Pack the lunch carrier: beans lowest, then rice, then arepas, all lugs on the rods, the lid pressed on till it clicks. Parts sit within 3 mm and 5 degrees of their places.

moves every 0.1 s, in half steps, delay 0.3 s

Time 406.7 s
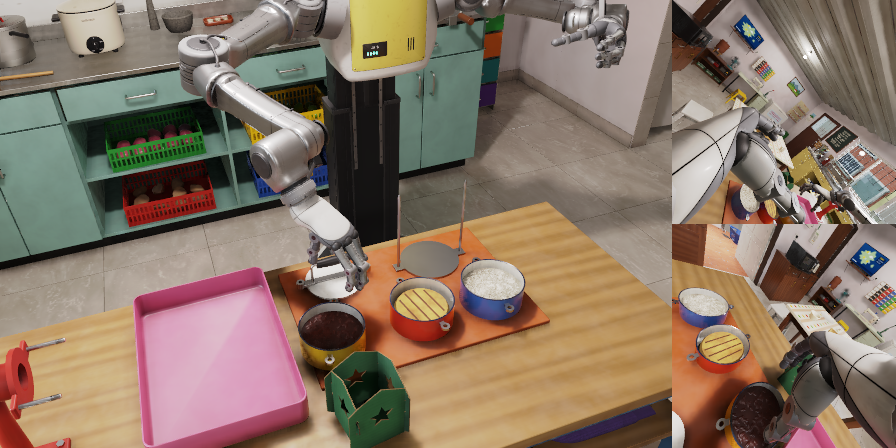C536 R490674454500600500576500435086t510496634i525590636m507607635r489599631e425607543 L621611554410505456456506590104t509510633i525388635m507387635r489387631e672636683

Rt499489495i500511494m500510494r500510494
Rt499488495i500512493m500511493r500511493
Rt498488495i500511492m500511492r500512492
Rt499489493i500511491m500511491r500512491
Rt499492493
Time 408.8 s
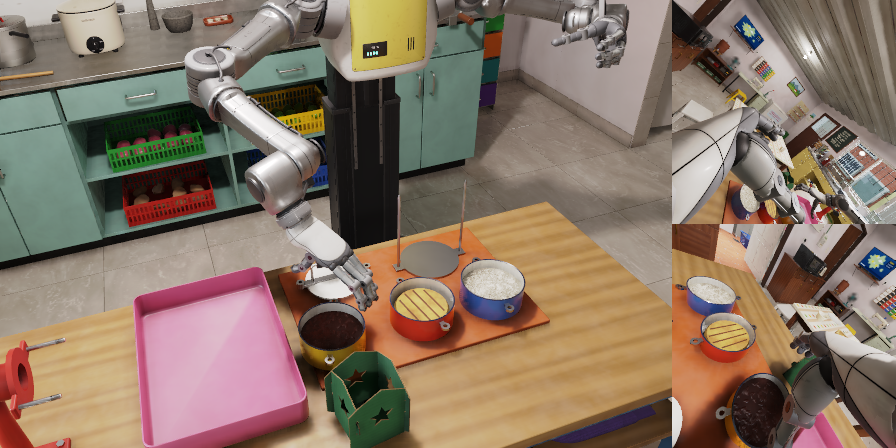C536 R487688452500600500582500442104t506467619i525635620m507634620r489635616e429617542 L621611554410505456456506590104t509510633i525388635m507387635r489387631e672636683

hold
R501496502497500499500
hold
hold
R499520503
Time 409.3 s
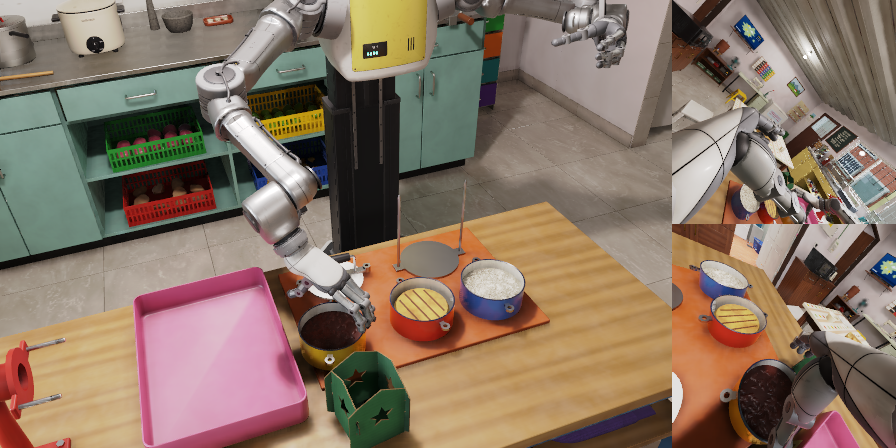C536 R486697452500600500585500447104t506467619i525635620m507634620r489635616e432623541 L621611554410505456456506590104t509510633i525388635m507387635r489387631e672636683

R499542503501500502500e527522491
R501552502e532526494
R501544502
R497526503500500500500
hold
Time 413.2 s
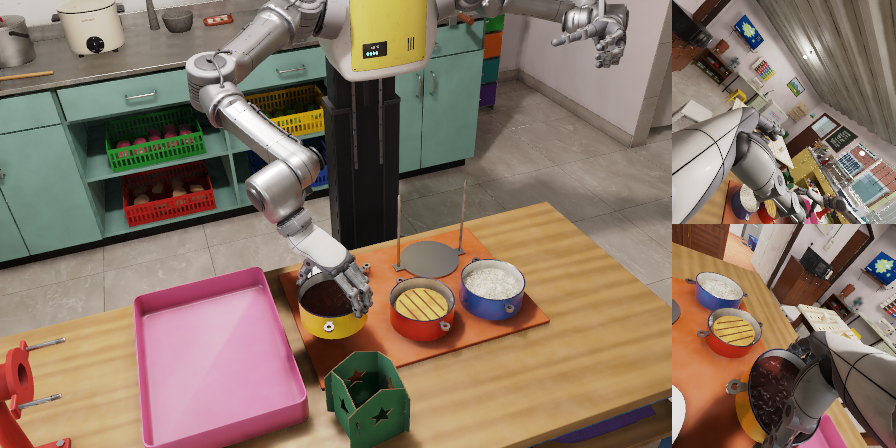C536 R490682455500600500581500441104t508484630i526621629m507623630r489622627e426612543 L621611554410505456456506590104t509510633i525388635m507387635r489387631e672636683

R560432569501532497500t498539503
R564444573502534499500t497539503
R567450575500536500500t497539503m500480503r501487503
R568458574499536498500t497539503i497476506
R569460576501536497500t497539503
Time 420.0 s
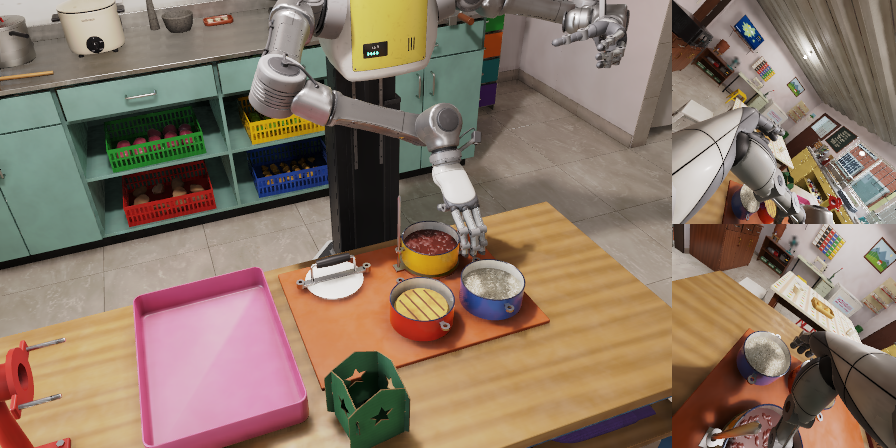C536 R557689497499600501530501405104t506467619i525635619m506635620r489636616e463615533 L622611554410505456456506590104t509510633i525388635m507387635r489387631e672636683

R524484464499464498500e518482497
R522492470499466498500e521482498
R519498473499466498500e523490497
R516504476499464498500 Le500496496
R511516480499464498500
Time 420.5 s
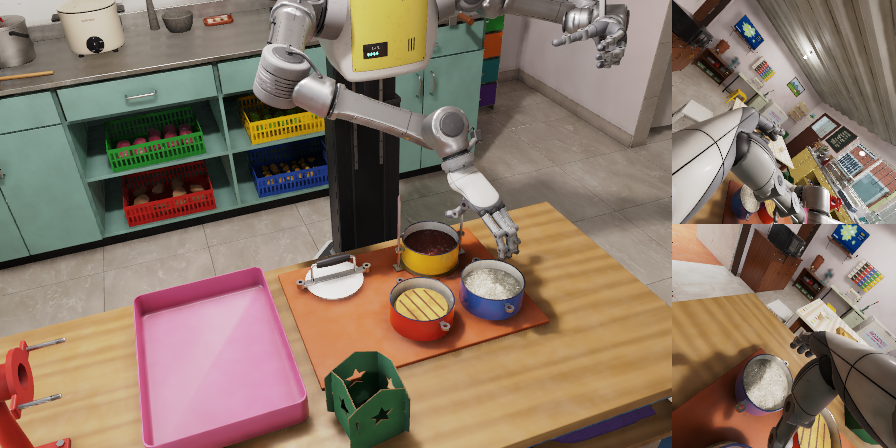C536 R564685487499600500560501420104t506467619i525635619m506635620r489636616e466610532 L622611554410504456456506590104t509510633i525388635m507387635r489387631e672636683

R511518480499466498500
R506532487500466500500
R506532489500466500500
R505536496499468498500
R500534500499472498500
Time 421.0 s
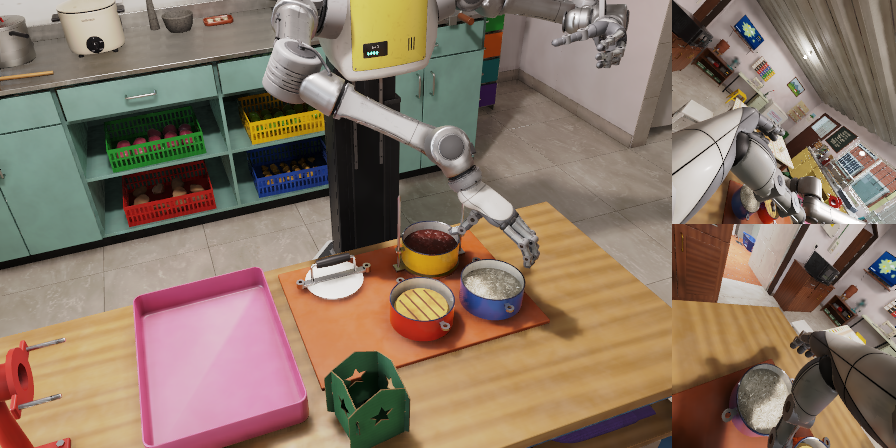C536 R568689481499600500582501443104t506467619i525635619m506635620r489636616e472609532 L622611554410505456456506590104t509510633i525388635m507387635r489387631e672636683

R496522501499484498500
R496506501500494500500
hold
hold
hold
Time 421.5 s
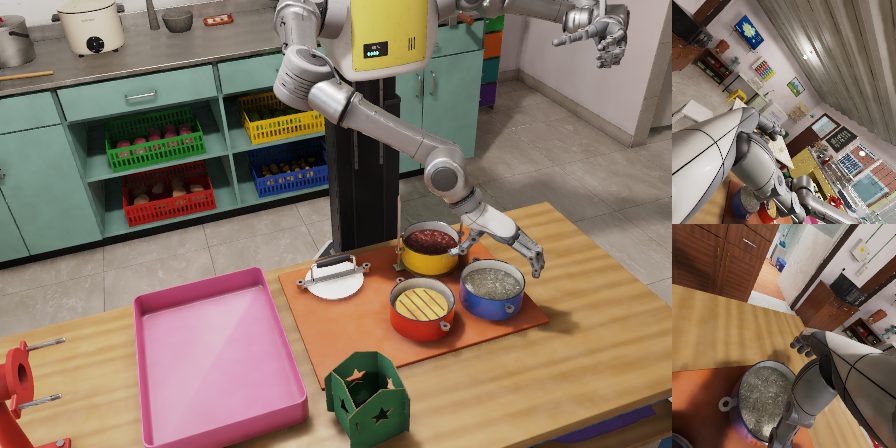C536 R569696480500600501592500461104t506467619i525635619m506635620r489636616e476613533 L622611554410505456456506590104t509510633i525388635m507387635r489387631e672636683

hold
R496500501
hold
R494498502
hold
hold
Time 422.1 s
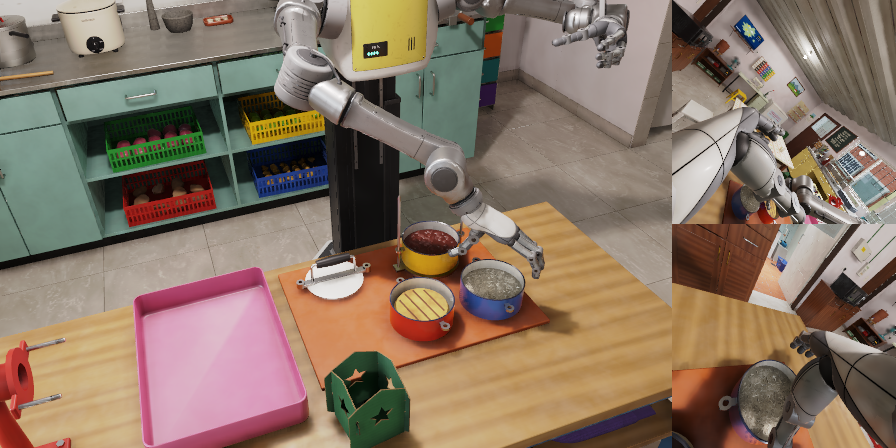C536 R569697480500600501592501461104t506467619i525635619m506635620r489636616e476613533 L622611554410505456456506590104t509510633i525388635m507387635r489387631e672636683

hold
R499520503
R499542503497500499500
R500552504
R499544503
R497526503
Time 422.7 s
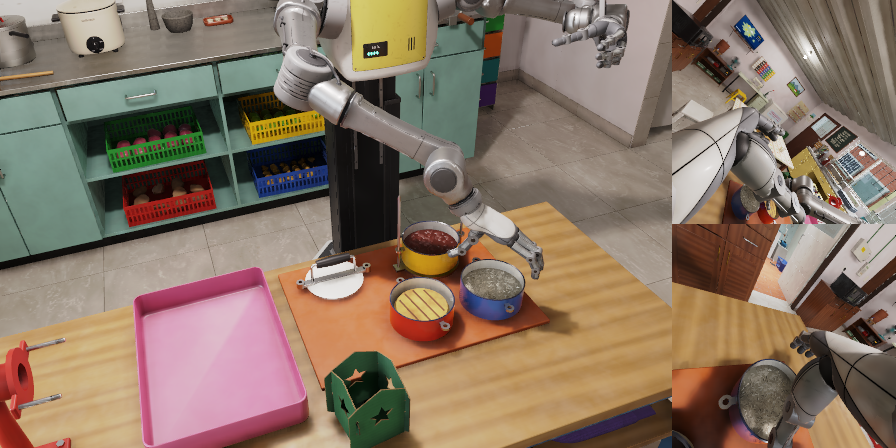C536 R569699480500600501592501461104t506467619i525635619m506635620r489636616e477616533 L622611554410505456456506590104t509510633i525388635m507387635r489387631e672636683

hold
R497498503
hold
hold
hold
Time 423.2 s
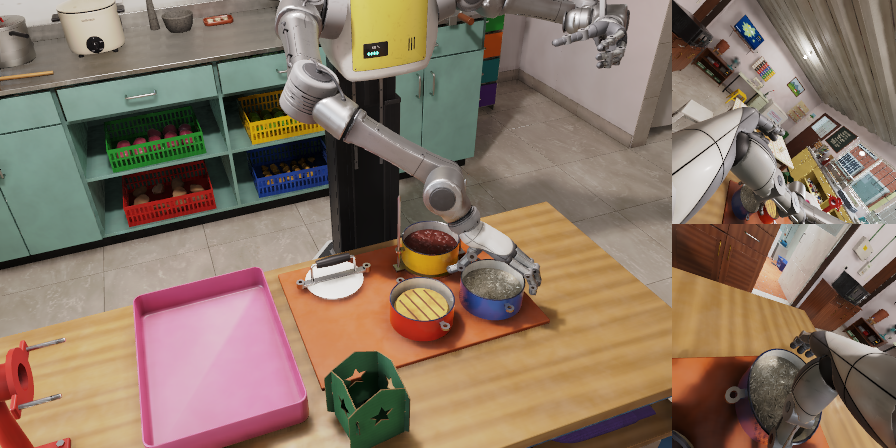C536 R569707481500600500592500461104t506467619i525635619m506635620r489636616e478620534 L622611554410505456456506590104t509510633i525388635m507387635r489387631e672636683

Rt500502504i500496503m500496503r500496503
R497500503t500505506i500495505m500495505r500495504
Rt500505505i500495504m500495504r500495504
Rt500505503i500494504m500495504r500495504
R498498501i500493504m500494504r500495504
Ri500495504m500495504r500495504
Ri500496503m500495503r500495504
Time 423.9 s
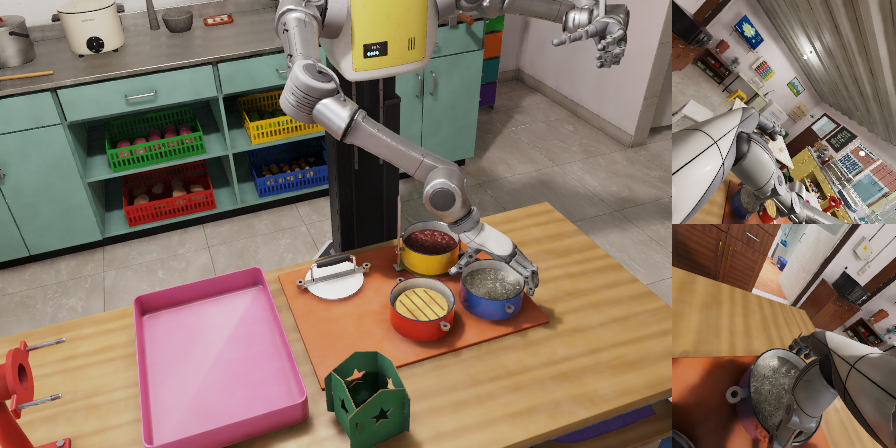C536 R569708481500600500592500461104t507472625i525630624m506630624r489630620e478621534 L622611554410505456456506590104t509510633i525388635m507387635r489387631e672636683

Rt500501500i500501500m500495503r500495503
Rt500503500m500495503r500494503
Rt501504501m501500500r500495503
Rt501505501m500501499r500496503
Rt500501500i500498501m500498500
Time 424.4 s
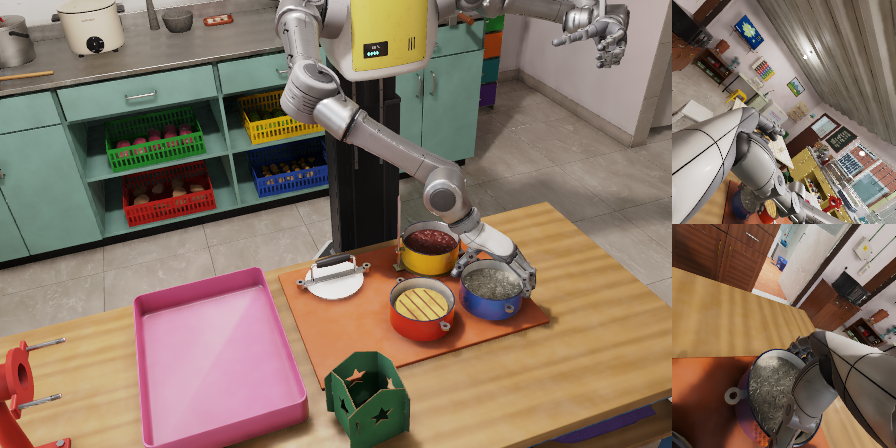C536 R570708480500600500592500461104t507476626i525625628m506623630r489622626e479621534 L622611554410505456456506590104t509510633i525388635m507387635r489387631e672636683

Rt499514505i499490504m500493502r500497501
Rt499531507i499481506m500488503r500493502
Rt500544507i499477506m500485503r500492502
Rt500543506
Rt500543505i498479505m500485503r501492502
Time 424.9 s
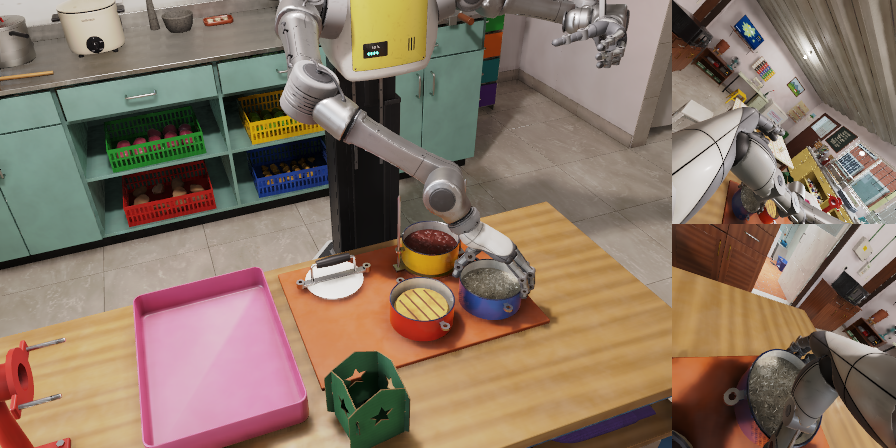C536 R569708480500600500592500461104t508480627i525621629m506621630r489619629e478621534 L622611554410505456456506590104t509510633i525388635m507387635r489387631e672636683

Rt500543505
Rt500543505
Rt500543505
Rt500542504i498478505m500484502r501491502
Rt500542504
R497496503t499542504
R497478503t499541505
R497454503501504497500t499540504m500482503e492466497
R495430504499516498500t499540504e484450493
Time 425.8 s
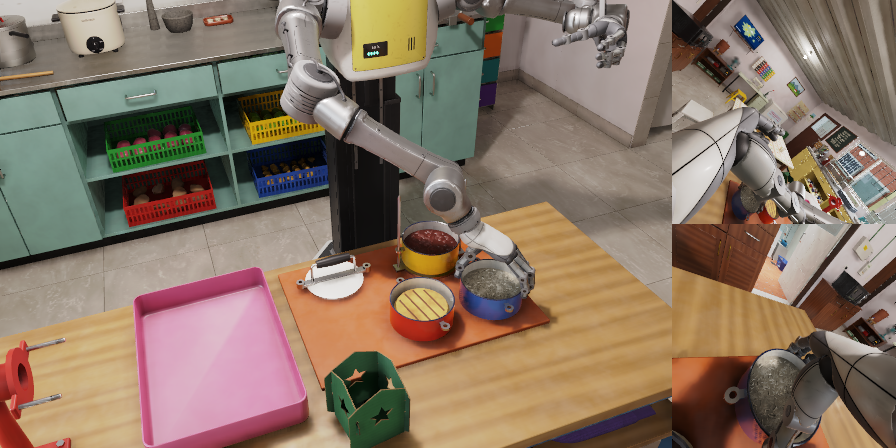C536 R569708480500600500592500461104t508483629i526621629m506622630r488619628e479621534 L622611554410505456456506590104t509510633i525388635m507387635r489387631e672636683

R495418509500528500500t499540504
R490420513500536500500t499540504
R487424516499538498500t499540504
R484430519499538498500t499540504
R482432525500536500500t499540504i497476506r502489503
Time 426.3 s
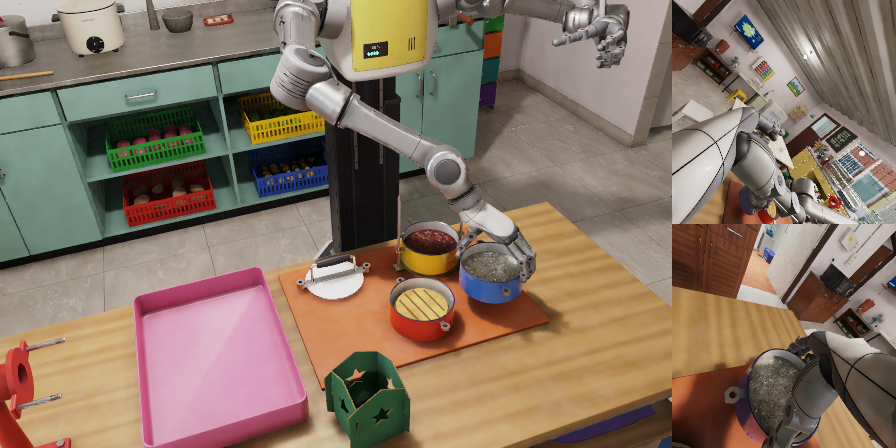C536 R568692482500600500584500445104t508483629i526621629m507622630r488619628e473610532 L622611554410504456456506590104t509510633i525388635m507387635r489387631e672636683

R480434530502536499500t499540504
R476436531502536499500t499540504e481466501
R473438535501536502500t498539504e486466502
R471440540501536502500t498539504r502488503e488462503
R468442543501538502500t498539504e486462503
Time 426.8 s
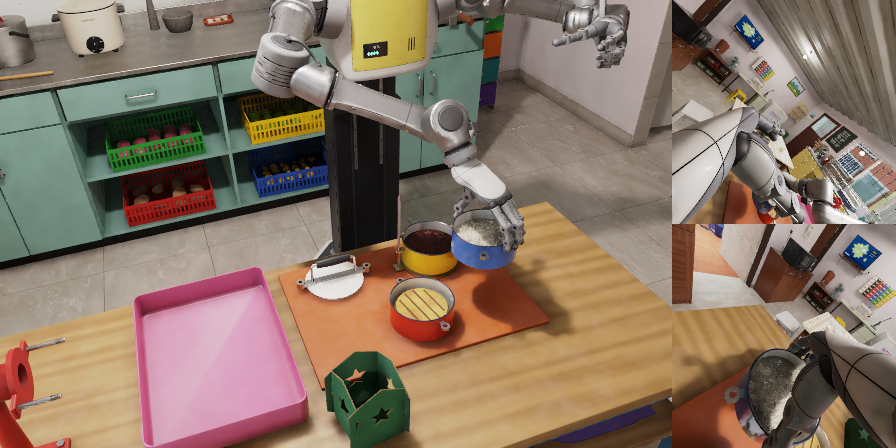C536 R564675488501600500560499420104t508483629i526621629m507622630r488619628e464603532 L622611554410504456456506590104t509510633i525388635m507387635r489387631e672636683

R466444544503538501500t498539504e491464504
R464446545503536501500t498539504e495464504
R463450547501536502500t498539504e495468504
R463454547501536502500t498539504e500468504
R465458546503536501500t498539504e504468505
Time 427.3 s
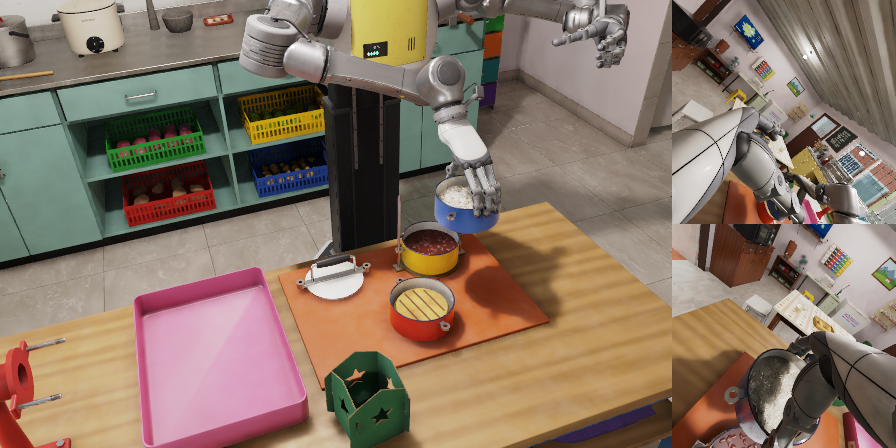C536 R556661498501600499529499404104t508483629i526621629m507622630r489619629e460594533 L622611554410504456456506590104t509510633i525388635m507387635r489387631e672636683

R468464543503536501500t498539504e512474504
R469470541501536504500t498538504r502487503e516478502
R471482535501536504500t498538504i496476506e520484501
R476494531501536502500t498538504e522488500
R482510525503534501500t498538504
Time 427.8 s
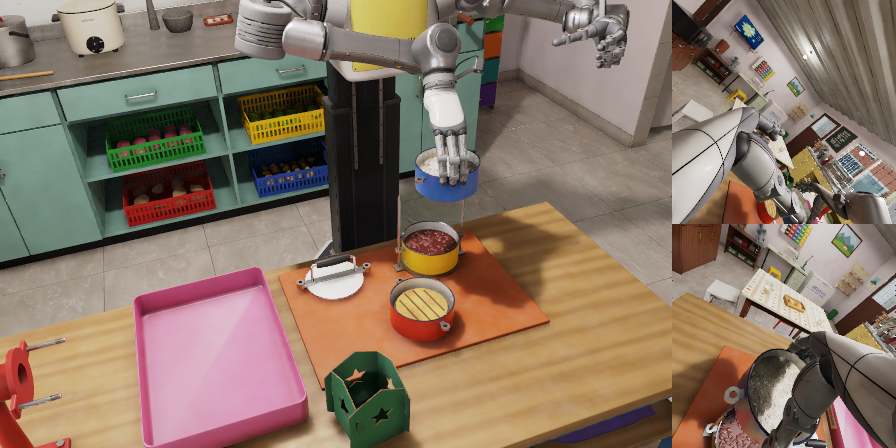C536 R548651509501600499496499400104t508483629i526621629m507622630r489619629e459586535 L622611554410504456456506590104t509510633i525388635m507387635r489387631e672636683

R487520516503528503500t498538504
R493516509503516503500t497538504
Rt497538504
R497498503t497538504
Rt497538504
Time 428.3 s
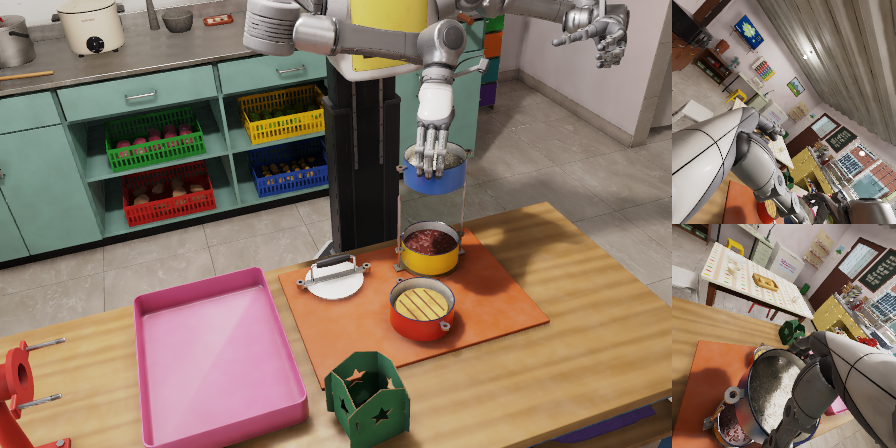C536 R544653514500600499470500405104t508483629i525621629m506622630r488619629e464587534 L622611554410504456456506590104t509510633i525388635m507387635r489387631e672636683

R496500501t497538504m501482503
R496518500501500502500t497537504
R496542500503498501500t497537504
R496554500503498501500t497537504r503486503
R496552500t497537504
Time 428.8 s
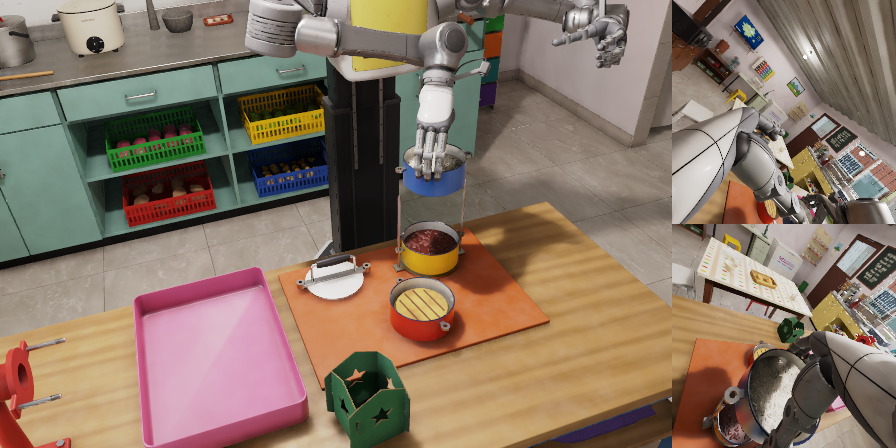C536 R544655514499600500470500405104t508483629i526621629m507622631r488619629e464588534 L622611554410505456456506590104t509510633i525388635m507387635r489387631e672636683

R496540501t497537504
R497528503t496537504
R499524503t496537504e508512499
R497532503t496537504
R498552501t496537504
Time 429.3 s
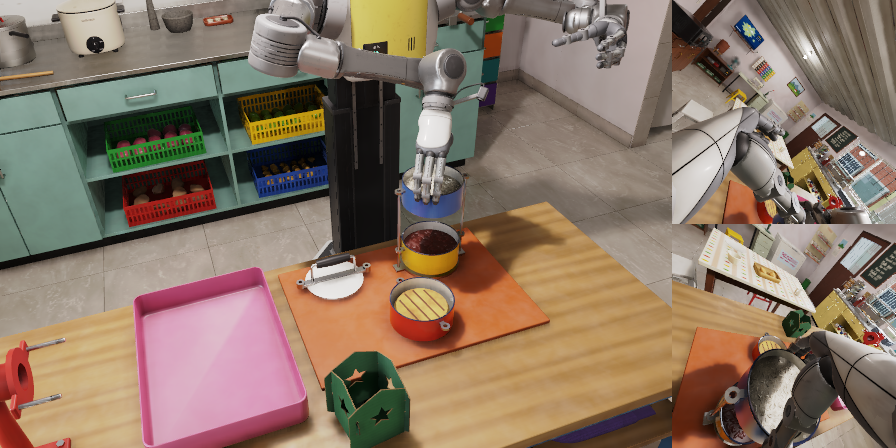C536 R544668514499600501471501404104t508483629i526621629m507622631r489619629e465596533 L622611554410505456456506590104t509510633i525388635m507387635r489387631e672636683

R496574501t496537504
R496578501t496536504
R496566501t496536504e511544500
R499546503t496536504e509526501
R497530503t496536504r503485504
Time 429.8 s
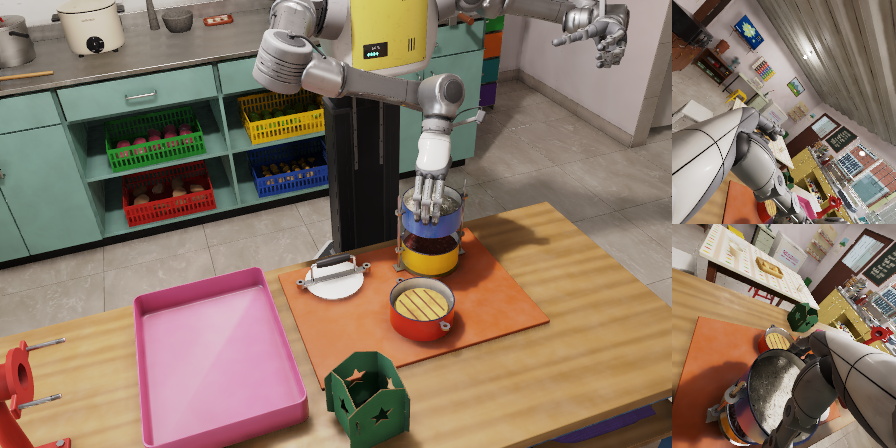C536 R543684514499600502470501404104t508483629i526621629m507622631r489619629e467606532 L622611554410505456456506590104t509510633i525388635m507387635r489387631e672636683

R497512503t496536504
Rt496536504
Rt496536504r503484504
Rt496536504
R498502501t496529504i496481505m500486502r502489503
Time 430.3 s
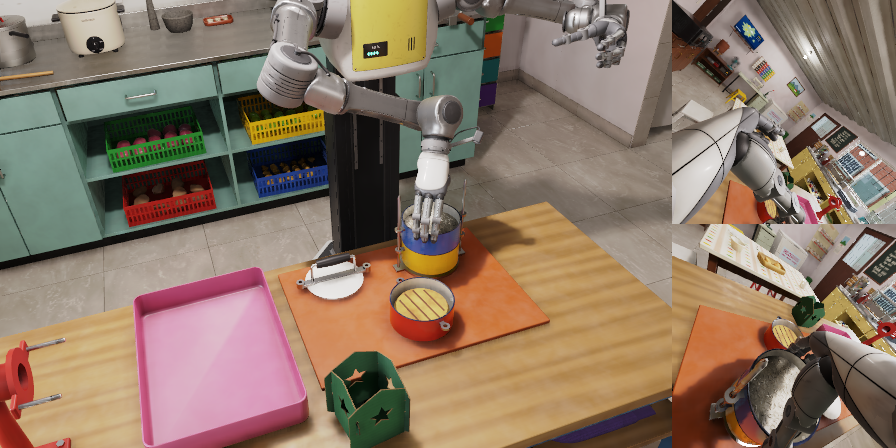C536 R544692514499600501471501404104t508483629i526621629m507622631r489619629e468611532 L622611554410505456456506590104t509510633i525388635m507387635r489387631e672636683

Rt498511502i498493502m500495501r501495501
R496500501t500499500i500501500m500501500r500500499
Rr500500499
R498498501t500499499i500500499m500500499r501500500
Rt500501499i500500499m500500499r500501500
Rt500499499i500502498m500502498r500503499
R496496501t499492497i499507495m500506495r500507494
Rt498487495i499510492m500508493r500508493
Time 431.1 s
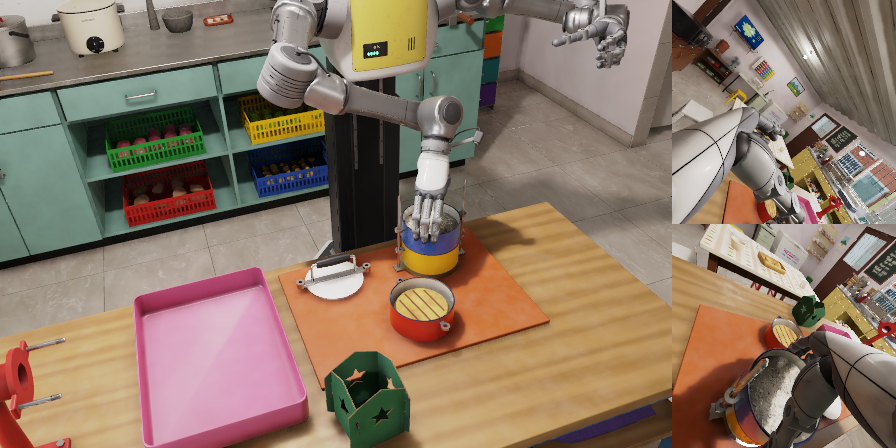C536 R544692514499600501471501404104t508480628i526623628m507624630r489621628e468611532 L622611554410505456456506590104t509510633i525388635m507387635r489387631e672636683

Rt499490493i499511491m500509492r500511490
Ri500506495
Rt500499497i500502499
R497486497500502500500t500500499i500499502
R496460489500506500500t500500499
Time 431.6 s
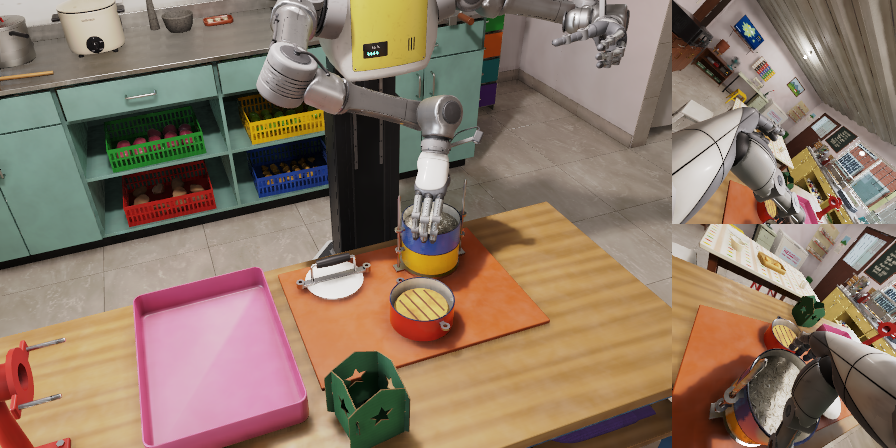C536 R543692514499600501471501404104t506468622i525635618m507634621r488632619e468611532 L622611554410505456456506590104t509510633i525388635m507387635r489387631e672636683

R491444473500514500500m500499500
R486450450500524500500
R482468429499530498500e508482499
R482486423497534499500e518492497
R482500423498534501500
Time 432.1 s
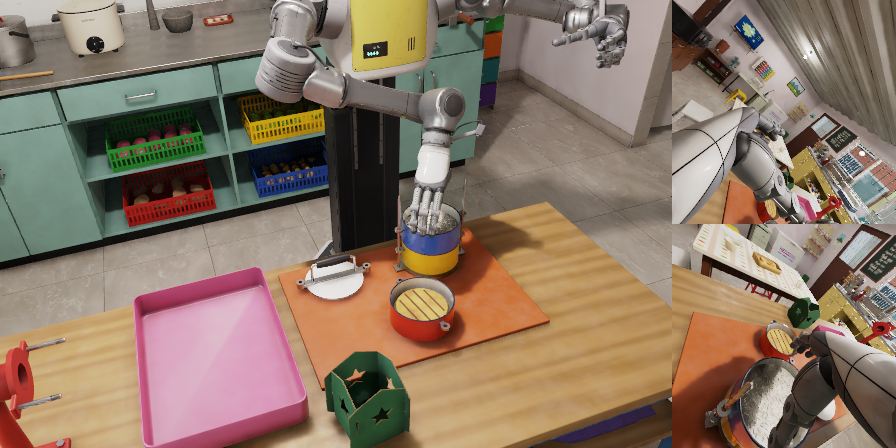C536 R543684510499600501464501407104t506467619i525635620m507635620r488635616e467606532 L622611554410504456456506590104t509510633i525388635m507387635r489387631e672636683

R483510425498534501500
R483514425498534501500
R482518428497534499500
R482520429497534499500
R482524429497534499500
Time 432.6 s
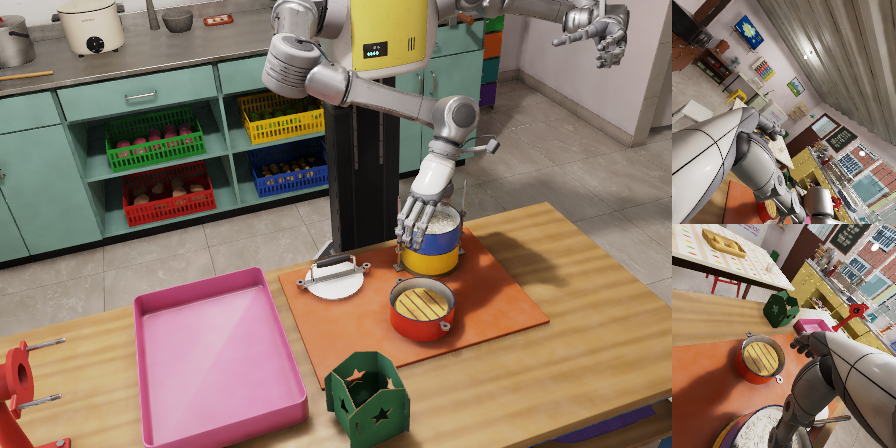C536 R539683489499600502437501422104t506468619i525635620m507634620r488635616e473607532 L622611554410505456456506590104t509510633i525388635m507387635r489387631e672636683

R483528436496534501500e566536510
R485532441496534501500e578536516
R489534451496532500500
R491536467497528499500
R492532486498520501500
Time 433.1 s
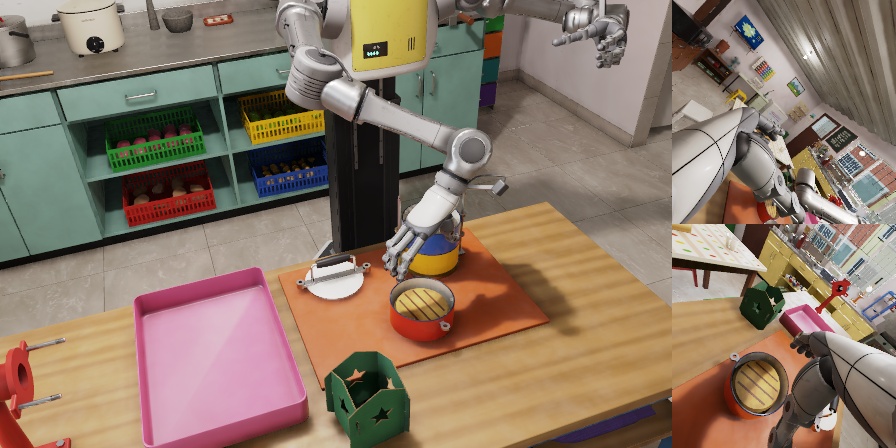C536 R534689470500600501416500446104t506468619i525635620m507634620r488635616e487616534 L622611554410505456456506590104t509510633i525388635m507387635r489387631e672636683

R495516498
hold
hold
hold
hold
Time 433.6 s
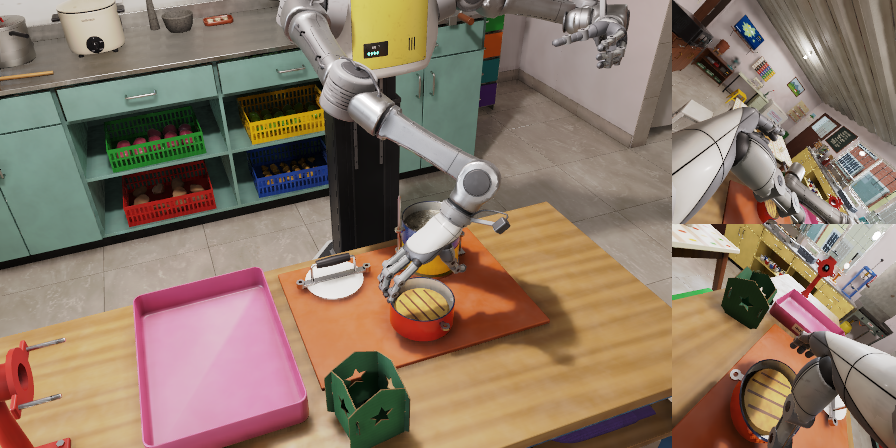C536 R533696464500600501407500462104t506468619i525635620m507634620r488635616e498622538 L622611554410504456456506590104t509510633i525388635m507387635r489387631e672636683

hold
hold
R498498505
hold
R497498503
hold
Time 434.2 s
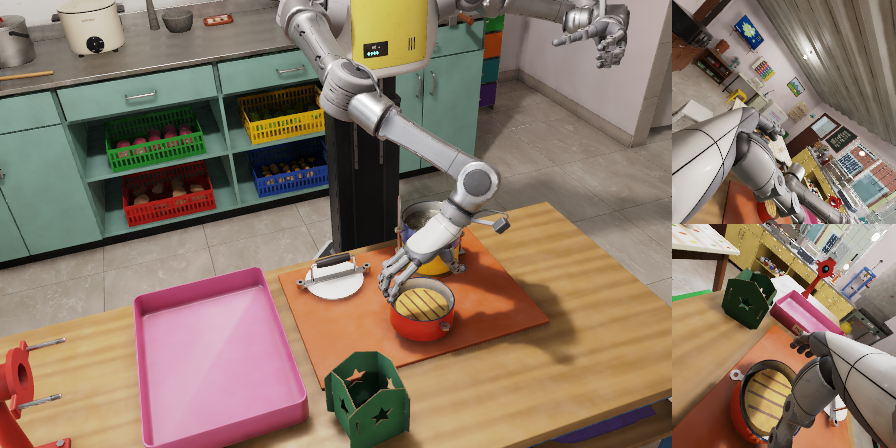C536 R533697464500600500408500462104t506468619i525635620m507634620r488635616e498622538 L622611554410505456456506590104t509510633i525388635m507387635r489387631e672636683

R497500503
R495518504
R494538502
R494548502
R493544503
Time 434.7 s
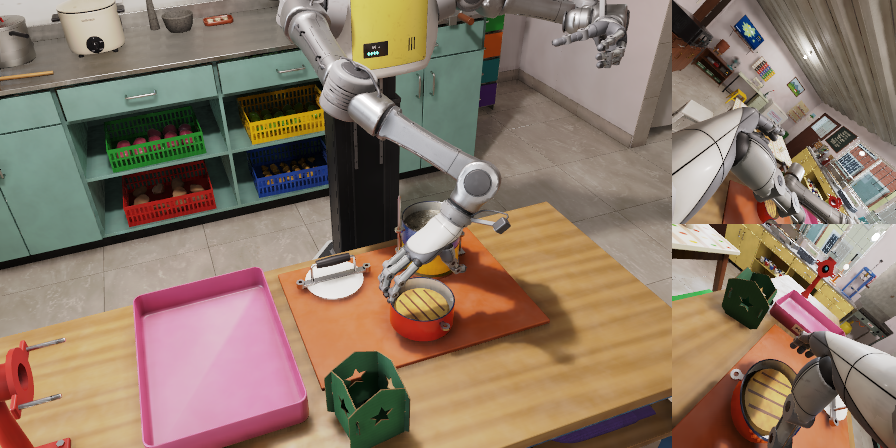C536 R533698464500600500408500462104t506468619i525635620m507634620r488635616e499624538 L622611554410505456456506590104t509510633i525388635m507387635r489387631e672636683

R493528503497500499500
hold
hold
hold
hold
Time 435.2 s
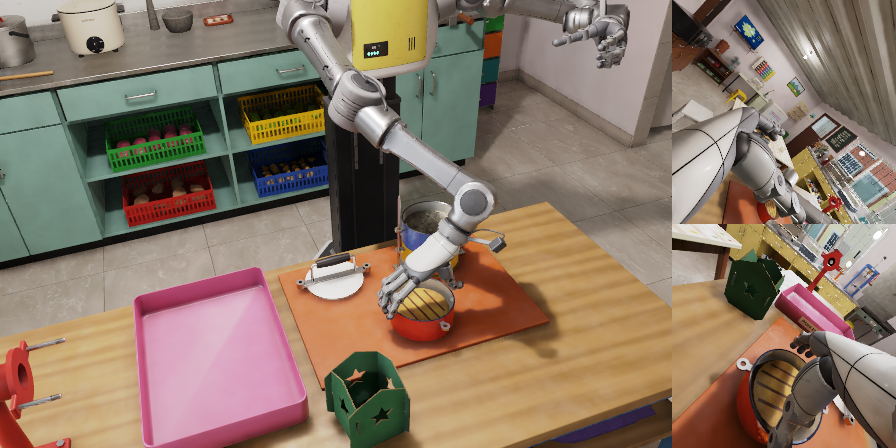C536 R533707464500600500408500462104t506468619i525635620m507634620r488635616e502630541 L622611554410505456456506590104t509510633i525388635m507387635r489387631e672636683

hold
R498498505t500502504i500495504m500498503r500497503
R499500507t500505506i500493505m500496504r500495504
Rt500505505i500493505m500495504r500495504
Rt500504502i500494504m500495504r500495504
Rt500503501i500495504m500495504r500495504
Ri500495504m500495504r500495504
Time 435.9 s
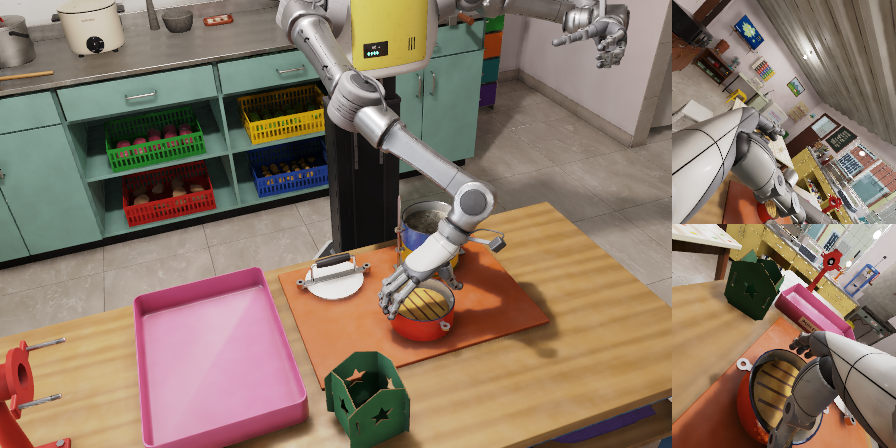C536 R533708464500600500408500462104t507471624i525629624m507632623r488631619e502630541 L622611554410505456456506590104t509510633i525388635m507387635r489387631e672636683

Rt500502500i500497502m500495504r500495504
Rt501503500i500500499m500495503r500495503
Rt501505501m500499500r500494503
R496496506t501505502r500494503
Rt501505503r501500500
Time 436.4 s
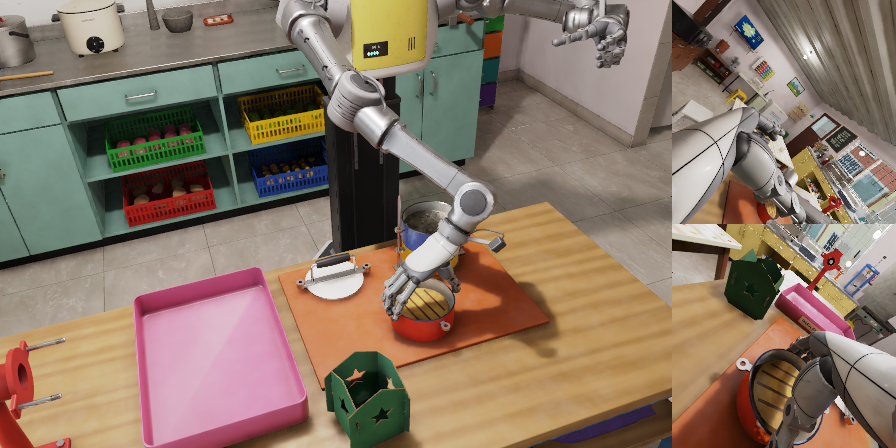C536 R533708464500600500408500462104t507476626i525623629m507625629r488624625e502630541 L622611554410505456456506590104t509510633i525388635m507387635r489387631e672636683

Rt500507503i500497501m500497501r500499500
R495498504t500524505i499488504m500492502r500496501
Rt500539505i499480506m500487503r500493502
Rt500543505i499479506m500485503r500492502
Rt500542504m500484503
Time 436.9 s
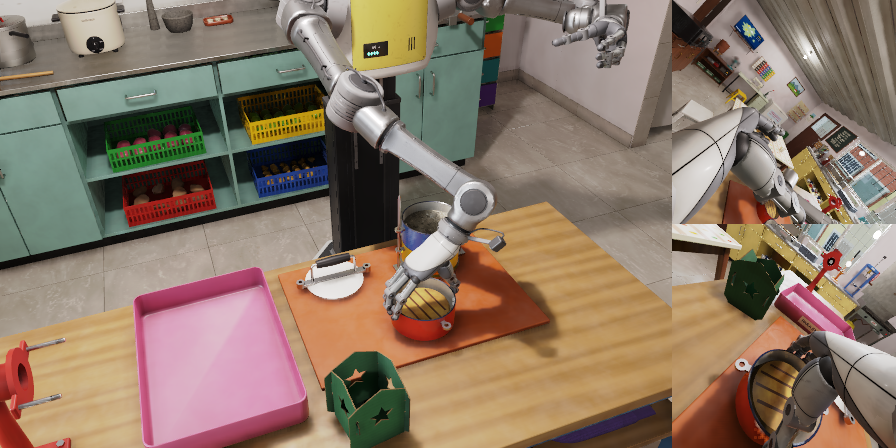C536 R533707464500600500408500462104t508481628i525623628m507624628r489622627e501630541 L622611554410505456456506590104t509510633i525388635m507387635r489387631e672636683

Rt500542504
Rt500542504
Rt499542504
R495498504502500499500t499542504r501492502
Rt499542504
Rt499542504
Rt499542504
Rt499542504
